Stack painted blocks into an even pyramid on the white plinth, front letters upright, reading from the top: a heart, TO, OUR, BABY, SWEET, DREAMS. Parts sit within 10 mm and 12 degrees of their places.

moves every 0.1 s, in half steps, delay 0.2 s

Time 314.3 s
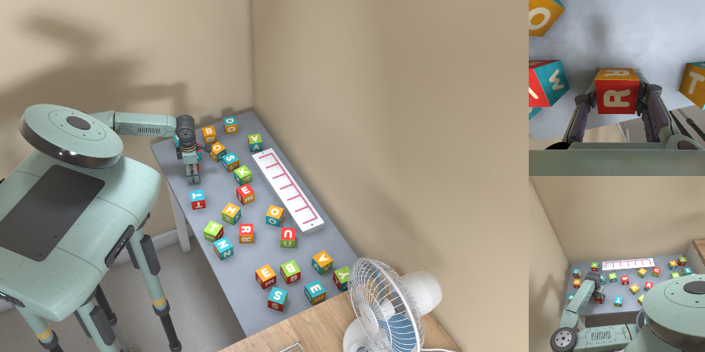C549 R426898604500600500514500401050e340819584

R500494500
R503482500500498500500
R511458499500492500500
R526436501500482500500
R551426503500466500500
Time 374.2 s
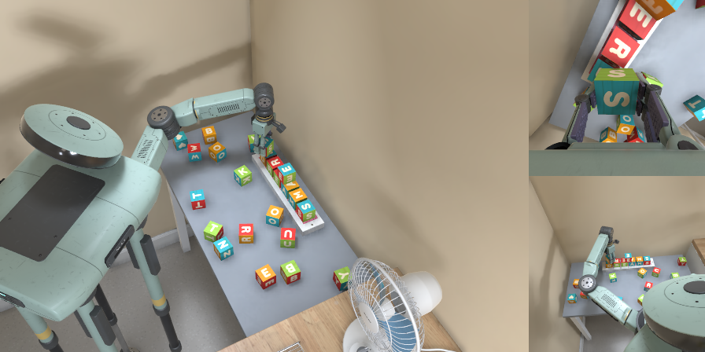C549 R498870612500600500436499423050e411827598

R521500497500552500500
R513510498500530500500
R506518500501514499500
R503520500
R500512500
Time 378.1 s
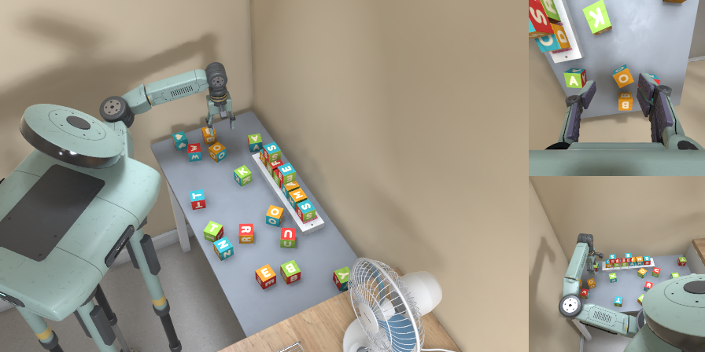C549 R450857625500600500403500475068e366813595

R401580527499512501500e418546478
R422590518499508501500
R448588513500506500500
R471574506
R486554504
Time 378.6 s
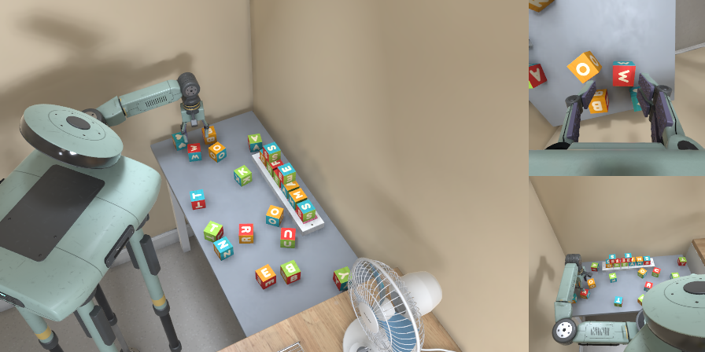C549 R427877631500600500401500483068e347824590

R497530500
R500512500
R500502500
hold
hold
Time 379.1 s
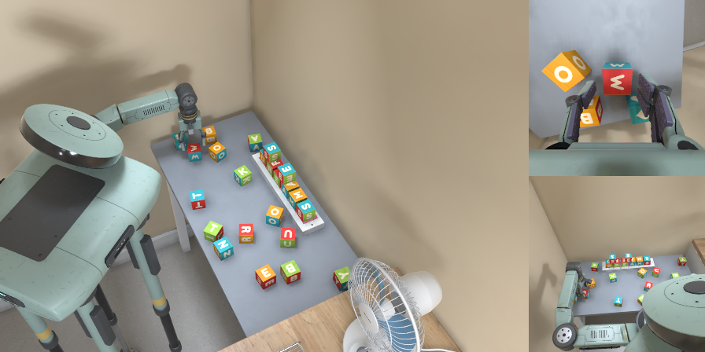C549 R426885631500600500401500484068e346828590

R500510500
R499522501
R499536501
R500544500
R500546500
R500540500
R500528500
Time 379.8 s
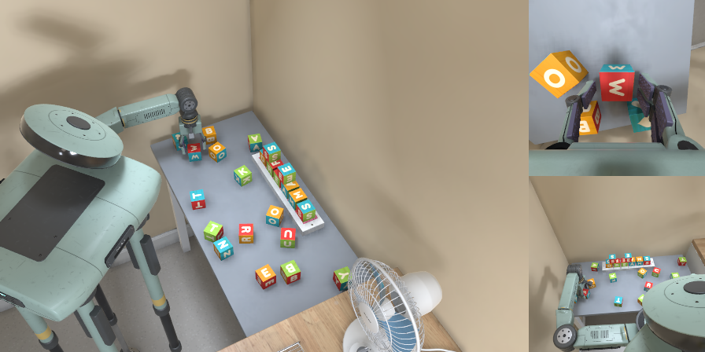C549 R425893632500600500401500484068e346833590

R500516500500500500474
hold
hold
hold
hold
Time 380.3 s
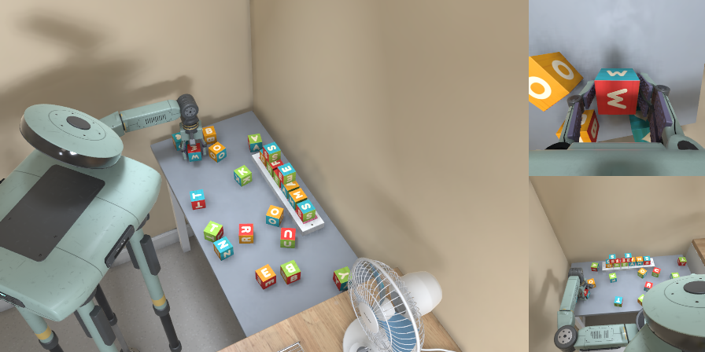C549 R425898632500600499401500484058e346835590

hold
hold
hold
R500498500
R500492500
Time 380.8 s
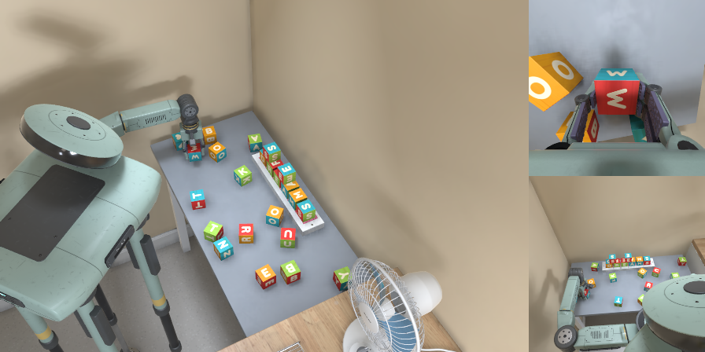C549 R425898632500600500401500484050e346835590

R501480499
R505452497
R515422495500498500500
R536402487500496500500
R561400477500494500500
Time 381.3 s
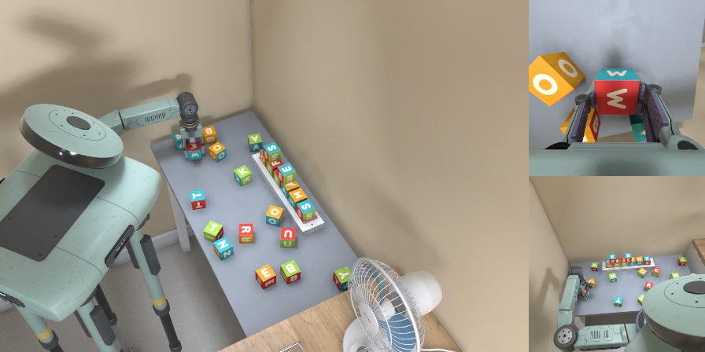C549 R426891631500600500401500484050e346830590

R585402469500492500500
R597408464500490500500
R607420459500490500500
R612438456500488500500
R619462454500488500500
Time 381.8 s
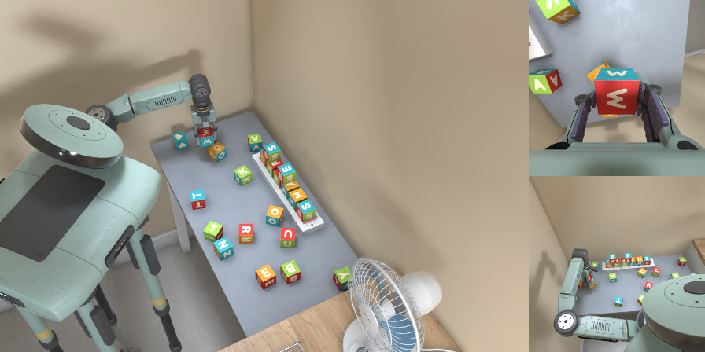C549 R445866624500600500403500477050e364816595

R622482454500488500500
R619496454500488500500
R623500452501488499500
R622502454501488499500
R619500454501488499500
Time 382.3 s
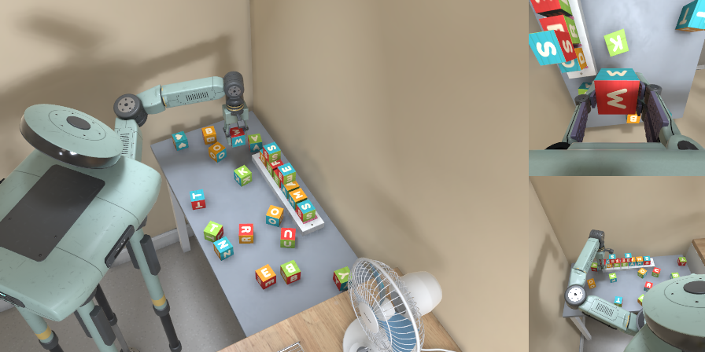C549 R477859611499600499406499466050e393811597

R612500456500488497500
R599500462500490497500
R574506472501494499500
R547512483501496499500
R521534495
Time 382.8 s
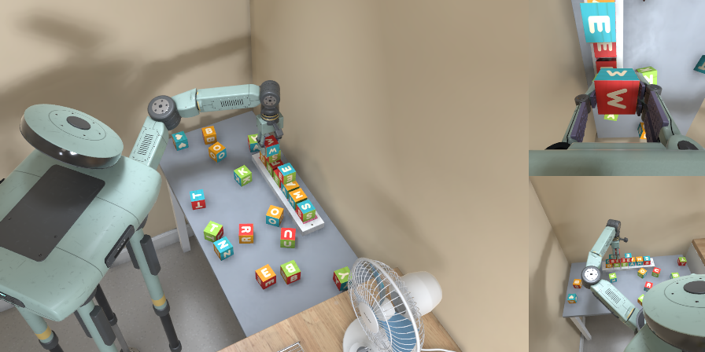C549 R506859600499600499410499457050e419811592

R506554500
R500564500
R500558500
R500538500
R499514501
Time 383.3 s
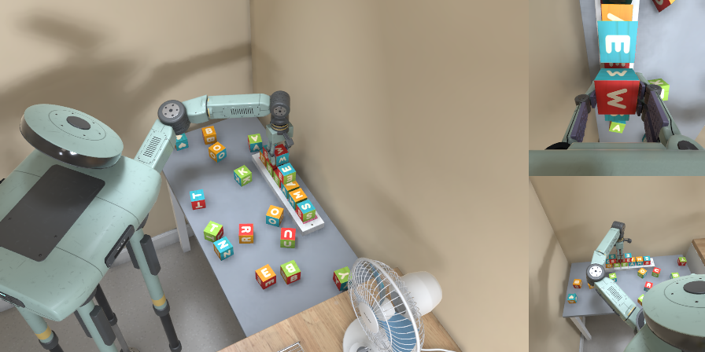C549 R510870598500600499410499455050e420817593

hold
R500500500
hold
R500500500
R500502500
R499508499501500499500
R499514499
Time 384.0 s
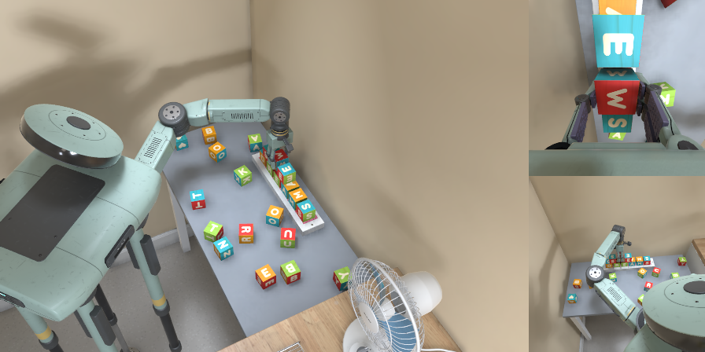C549 R510874598500600499410500455050e420818594

R500516500
R500516500
R500512500
R499506501500500500518
hold
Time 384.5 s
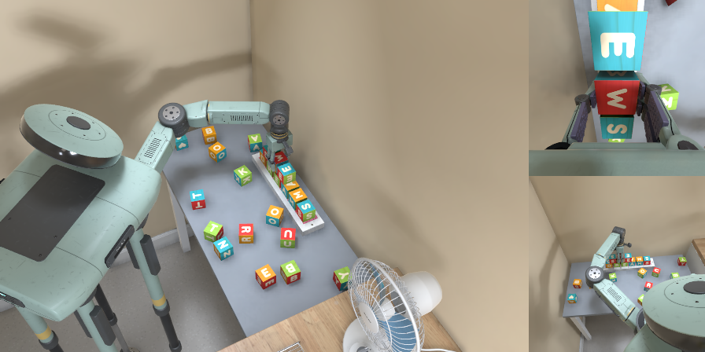C549 R510877598500600500410500455050e420820594

hold
hold
hold
hold
R501498499
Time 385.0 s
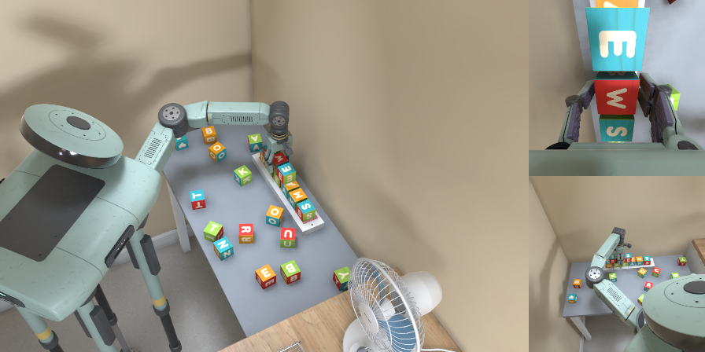C549 R510878598500600500410500455068e419820594

R501492499
R500480500
R499456499
R498434496
R498426485501506501500
R497432468501512501500
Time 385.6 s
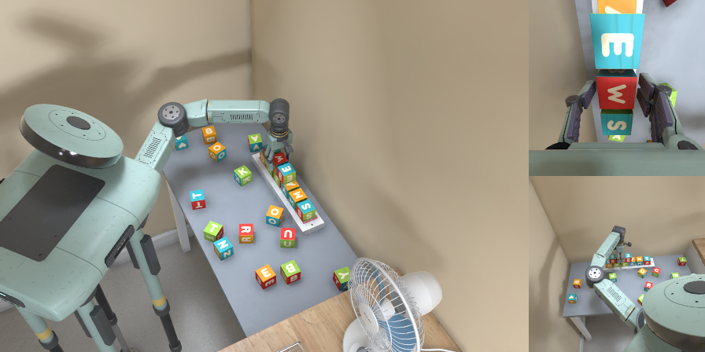C549 R510871598500600500410500455068e420816593

R494456441500522500500
R491480414500534500500
R490496394500542500500
R489500383499544501500
R489500375499548501500
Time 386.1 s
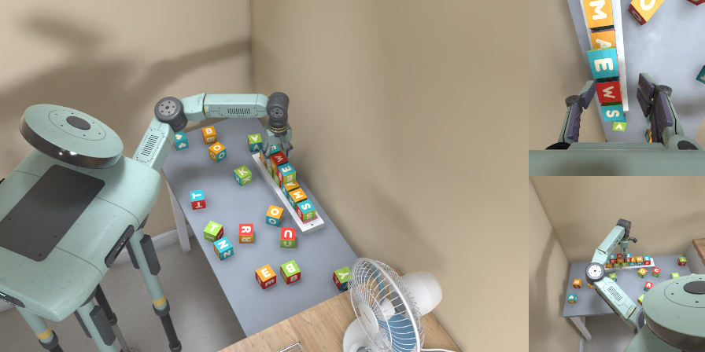C549 R508859583501600501403501474068e419810592

R487500373499548501500
R487500373499548501500
R488502376499548501500
R488502376499550501500
R488500376499548501500
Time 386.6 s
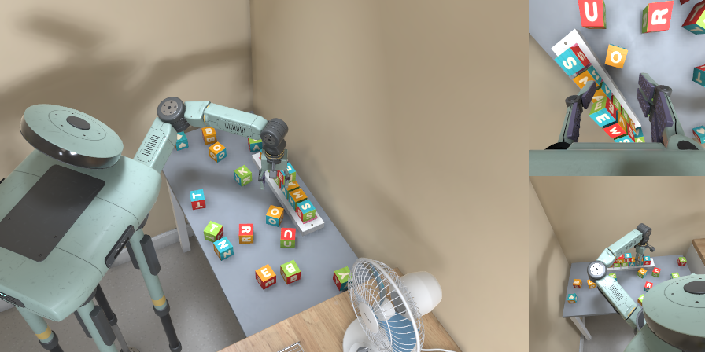C549 R505859551500600501401500516068e425809589

R487500373499548501500
R489502377497546500500
R488508376497548500500
R488516376499548501500
R489538383500546500500
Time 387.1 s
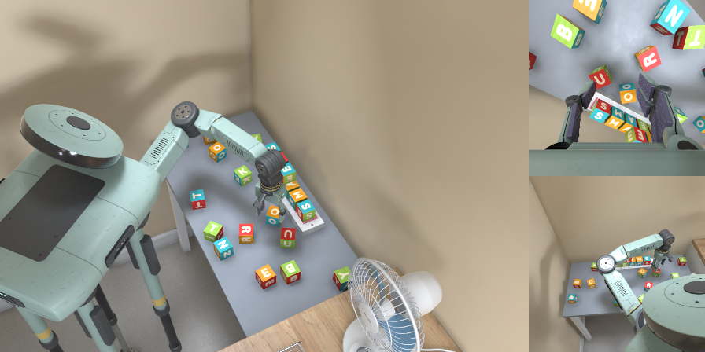C549 R501860518500600501418500557068e440809580

R490564389500542500500
R491582414499534499500
R494588441497524500500
R497578468497514500500
R498560485
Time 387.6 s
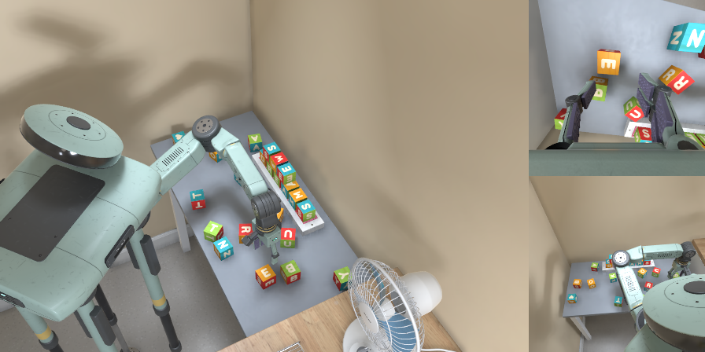C549 R498874491500600501444499583068e455816569

R500534494
R500514500
R501502501
hold
hold
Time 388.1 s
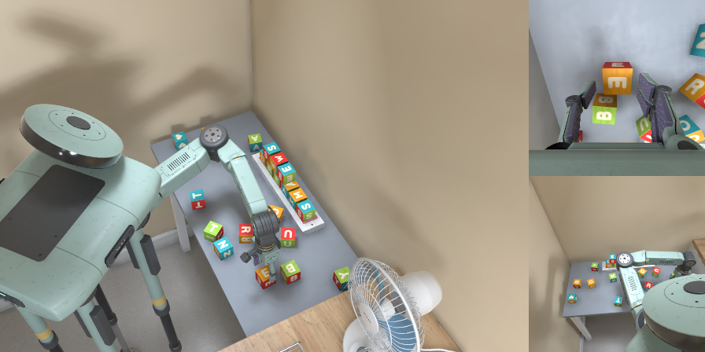C549 R497885488500600500448500585068e457820568

R500510500
R499522501
R499534501
R499542501
R500544500
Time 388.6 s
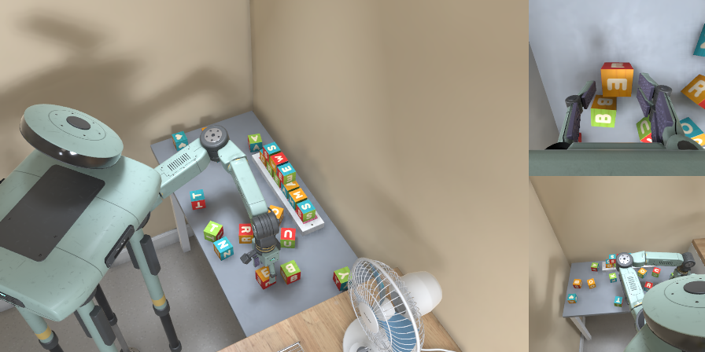C549 R497889488500600500448500585068e457822568

R500540500
R500526500
R500514500500500500474
R500506500
hold
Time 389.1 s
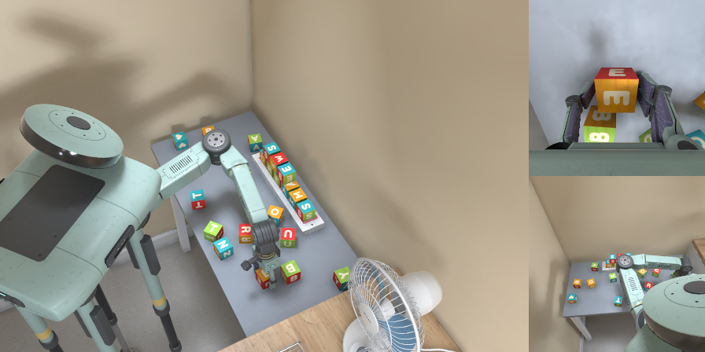C549 R497897488500600500448500585068e458826568

hold
hold
hold
hold
hold
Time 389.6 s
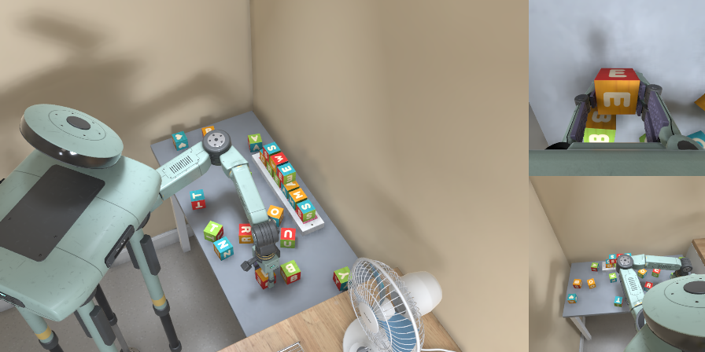C549 R497898488500600500448500585050e458826568

R501498501
R501492501
R500482500
R500458503
R502434510500496500500
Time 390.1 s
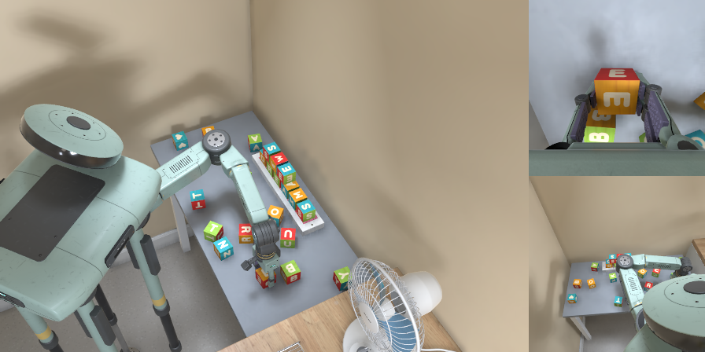C549 R498896488500600500448500585050e458826569

R509416529500484500500
R516408552500472500500
R524414578500460500500
R529432596501452501500
R533460610501444501500
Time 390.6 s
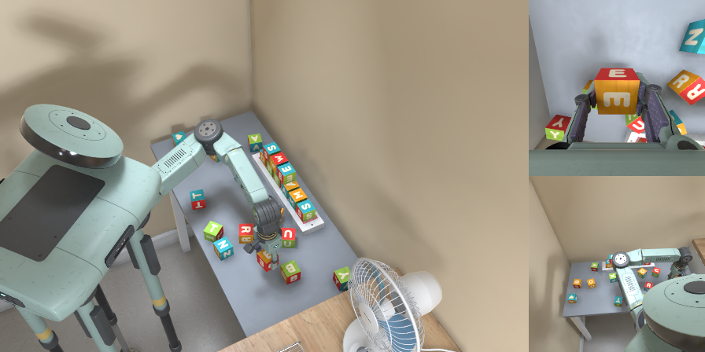C549 R501875498501600500433501574050e450815574

R536482616500442500500
R536496616500442500500
R535498617500440500500
R534500614501442499500
R535500617501440499500
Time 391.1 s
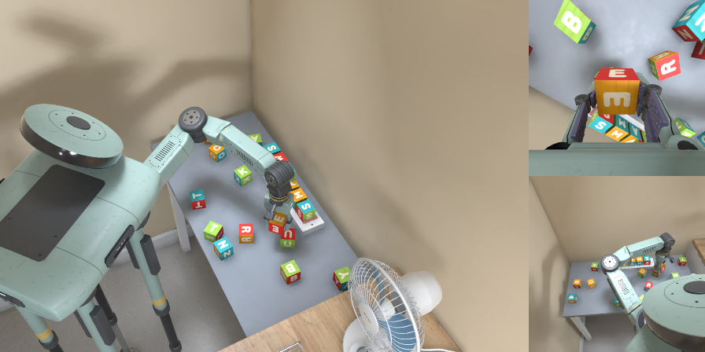C549 R510870528500600499405500530050e438812583

R535500617501440499500
R536500616501440499500
R533500607503446500500
R531500600503450500500
R524500578501460499500
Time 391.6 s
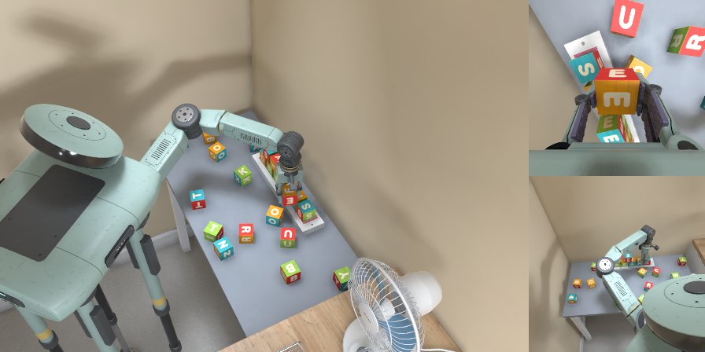C549 R519870559500600500403500477050e434813586

R517502556501472499500
R509512529501484499500
R503520511
R501518501
R501512499500500500500
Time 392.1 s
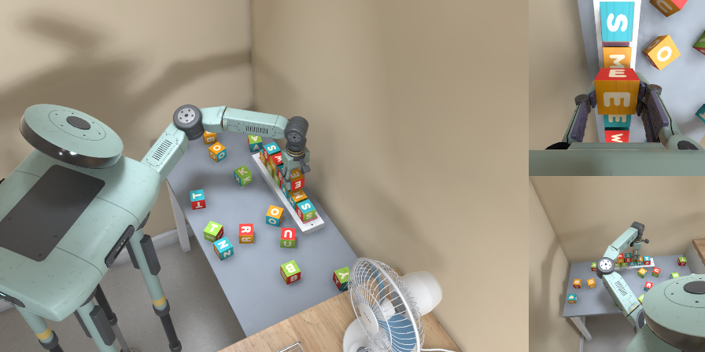C549 R523872571500600500411500455050e434814586

R501504499
hold
hold
R497506500
R497514500
R497518500
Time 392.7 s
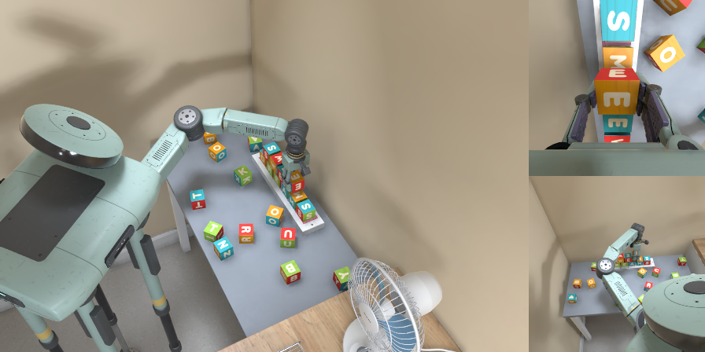C549 R524873571500600500411500455050e434815586

R499518501
R500512500
R500508500499500501518
hold
hold
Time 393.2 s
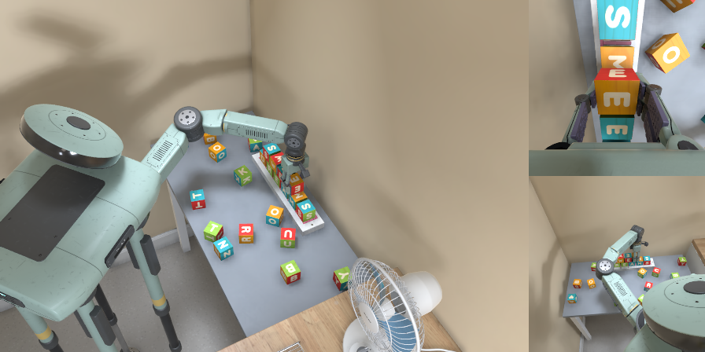C549 R523877571500600500411500455050e434817587

hold
hold
hold
R500498500
R500492500
R500480500
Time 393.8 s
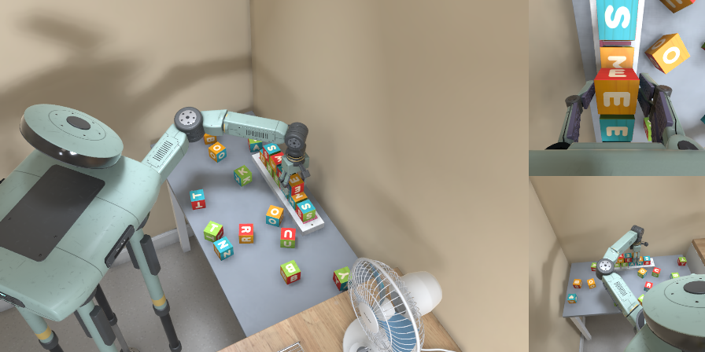C549 R523878571500600500411500455068e434817587

R500454500
R496430499
R483424498500502500500
R463434499500504500500
R433458499500506500500
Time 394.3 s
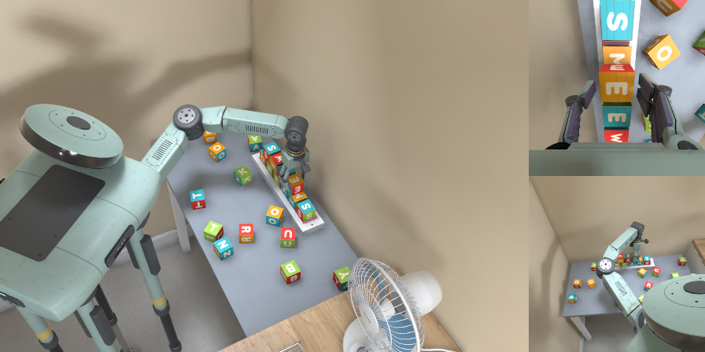C549 R522866571500600500410500455068e433811586

R408482501500506500500
R387496500500508500500
R375500498499510501500
R371500497499510501500
R368500497500510503500
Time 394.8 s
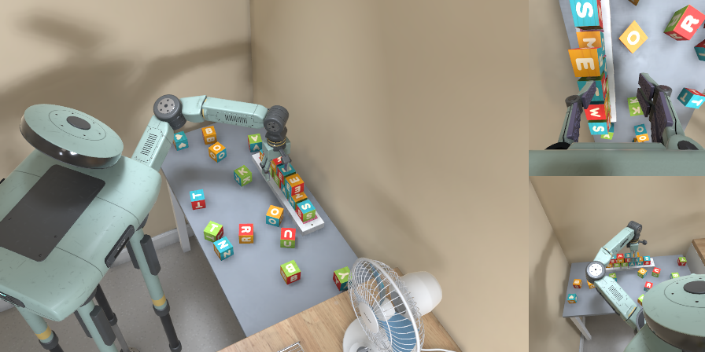C549 R501859571501600501408501461068e410806593

R370502499499510504500
R372502498497510503500
R371506497497510503500
R368514497499510501500
R375536498499510501500
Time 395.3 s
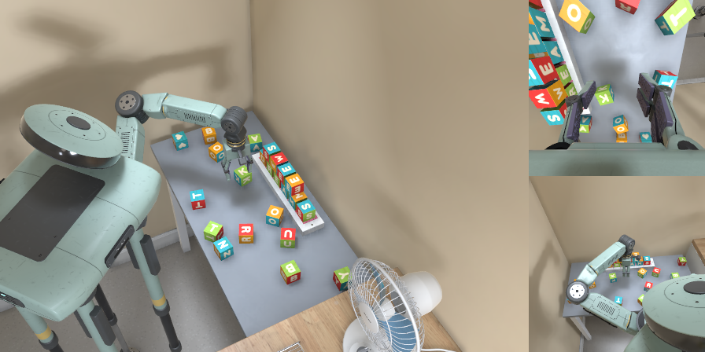C549 R467859571501600500405501470068e376808595

R385560499499510501500
R405582498497508503500
R432590498497506503500
R459584498
R480564498
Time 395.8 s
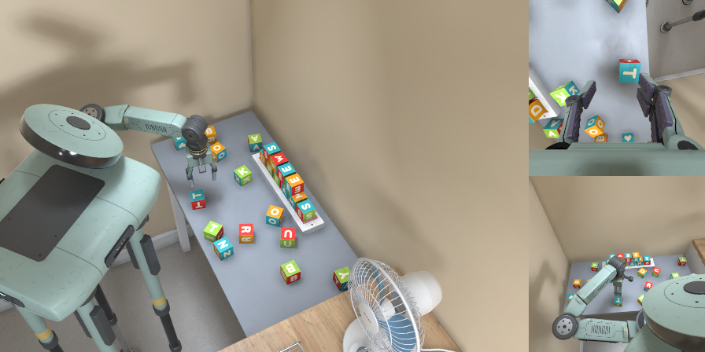C549 R438873571501600500403501477068e348821590

R494534500501500501500
R500512500
R500504500
hold
R500500500
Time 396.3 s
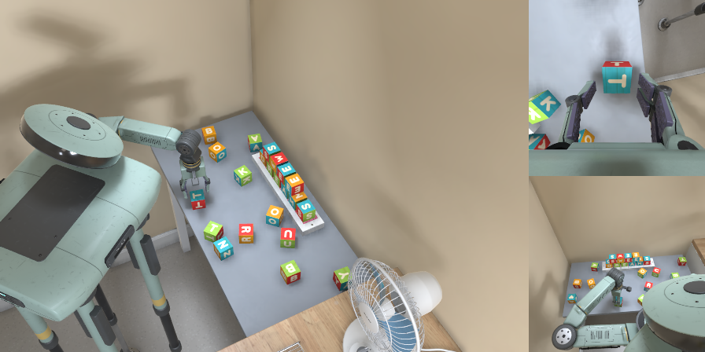C549 R434884571500600500402500478068e346826589

hold
R500500500
R500510500
R501522499
R501536499499502499500
R500544500
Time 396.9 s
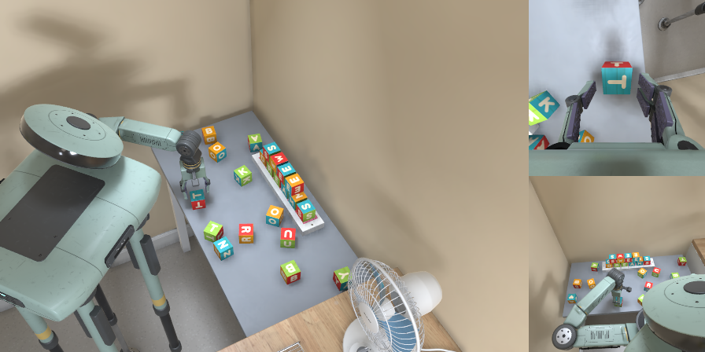C549 R434886570500600500402500478068e346827590

R499546501
R500542500
R501528499
R499514499500500500474
R500506500
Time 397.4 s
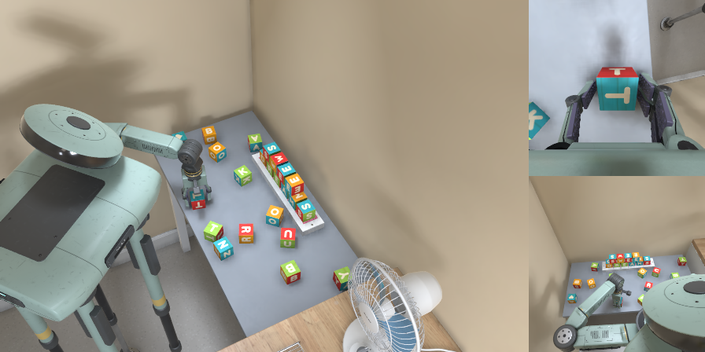C549 R434897571500600499402500479068e346832590

hold
hold
hold
hold
hold
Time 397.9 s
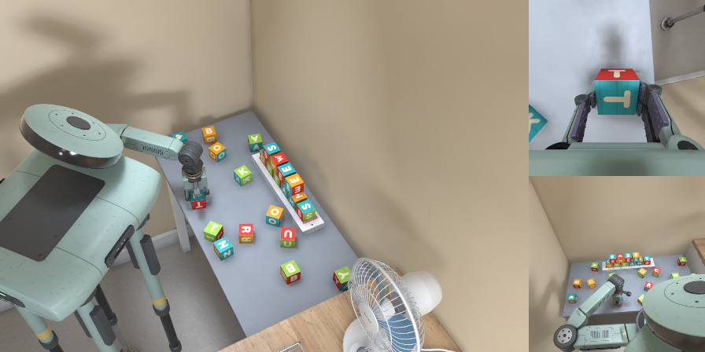C549 R434898571500600499402500479050e346833590

hold
R500498500
R500492500
R501482499
R510458498500498500500
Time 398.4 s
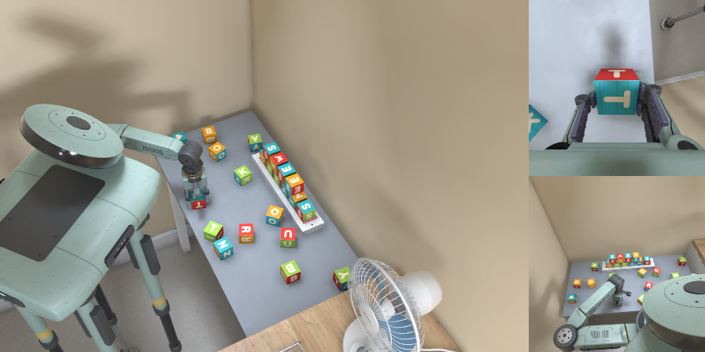C549 R434897571500600499402500479050e346832590

R525434499
R549416496501496501500
R573408490500494500500
R591410488500494500500
R600414488500494500500
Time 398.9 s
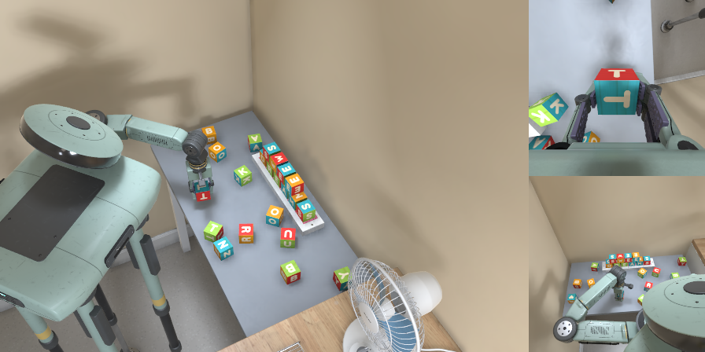C549 R443880569500600500403500476050e357822594

R607418486500492500500
R610428486500492500500
R615448485501492499500
R621468485500492497500
R621488485500492497500
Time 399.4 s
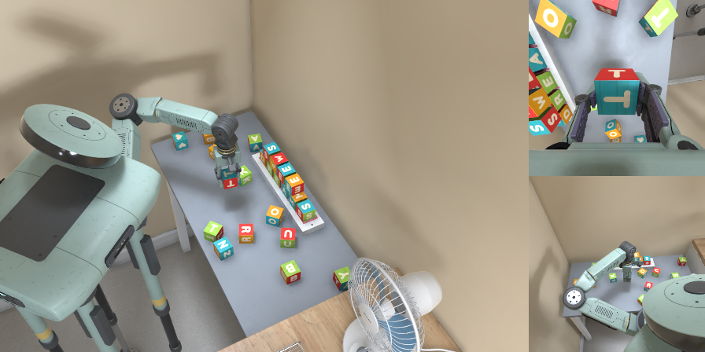C549 R471860565499600500405499470050e388808596

R620498486500490497500
R622500486501490499500
R624500485501492499500
R624502485503492497500
R617502487503490497500
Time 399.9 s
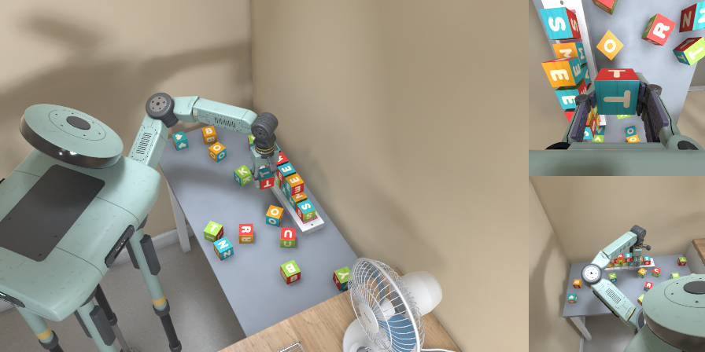C549 R503858561499600499407498462050e419806590

R604502489500492497500
R587504490500494497500
R561510495503496497500
R537520498
R514540502501498499500
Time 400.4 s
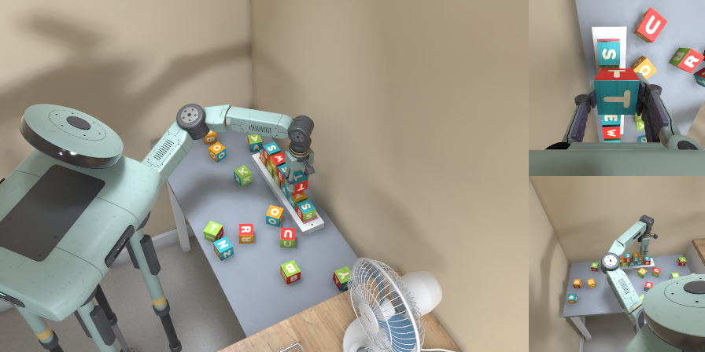C549 R528859557499600499410499456050e441809579

R503558503
R501562501
R500554500
R500534500
R499514501
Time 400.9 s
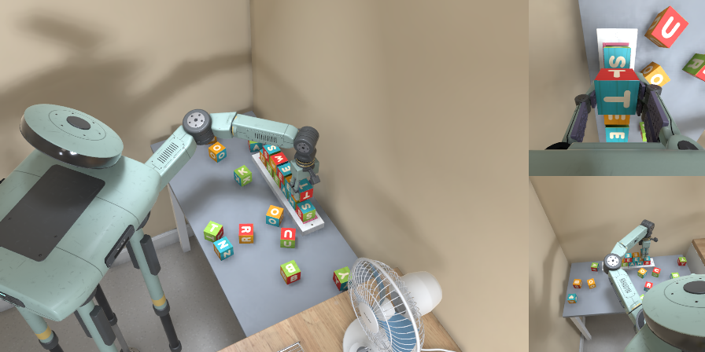C549 R530872557500600500410500455050e443815580

hold
hold
hold
R500506500
R497514500
R497518500
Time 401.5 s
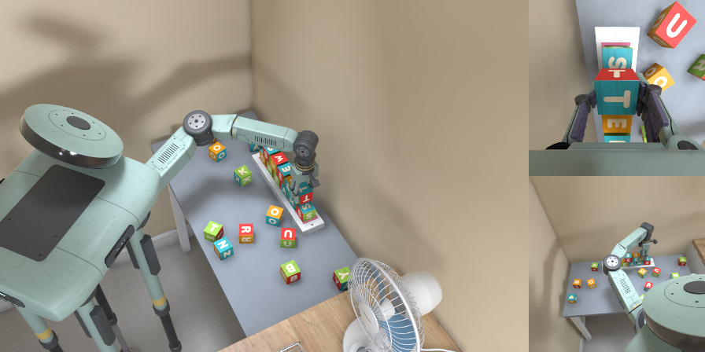C549 R530874558500600500410500455050e443816580

R500516500
R500512500
R500508500500500500518
R500502500
hold
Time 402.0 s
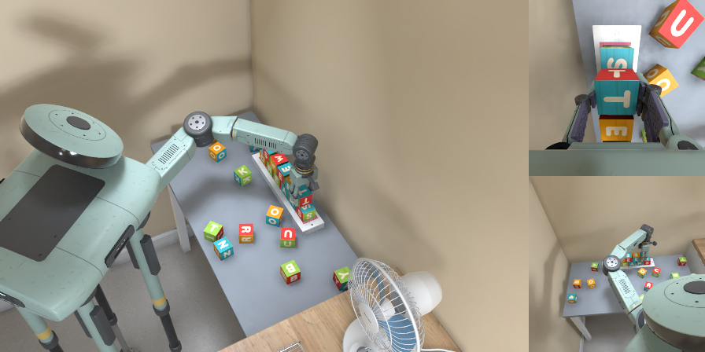C549 R530878558500600500411500455051e443817581

hold
hold
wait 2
R500494500
R500482500
R500458500
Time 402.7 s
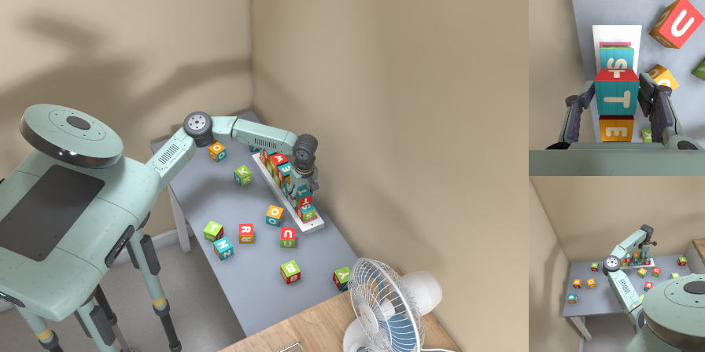C549 R530878558500600500411500455068e443817581

R500436497500498500500
R498420487500492500500
R494418473500482500500
R490434448500464500500
R486460423500448500500
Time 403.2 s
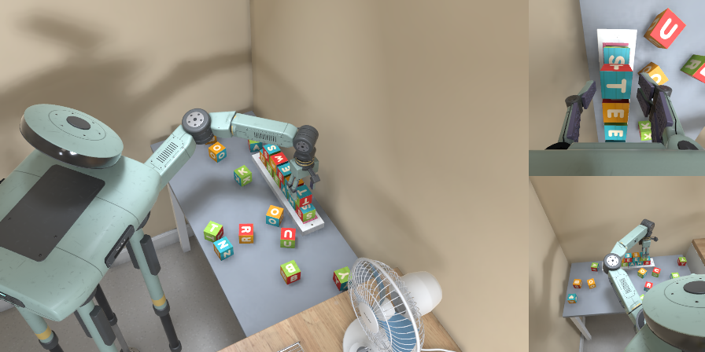C549 R530863556500600500412500452068e442809578

R483482399500434500500
R481494383500424500500e519492479
R479502382500420500500e527502479
R479508379497416500500e534512477
R479520379497416500500e534506471
